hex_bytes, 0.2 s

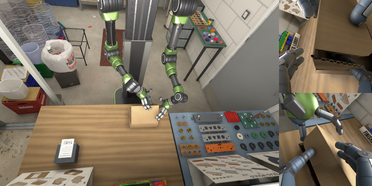R 188 890 493, 58 64 -50, -34 -38 -86, 49, tips 0 -34 145, 12 30 146, -12 34 147. L 244 948 448, -65 56 -52, -5 65 76, 86, tips 0 46 146, 12 -57 147, -12 -57 148. Base. Camera 1853, 10 82 56, 99 -12 0

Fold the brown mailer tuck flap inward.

8008008008008008009F48008008008008008008008008008127F77F080080080047680080080080081A804800818804800800800
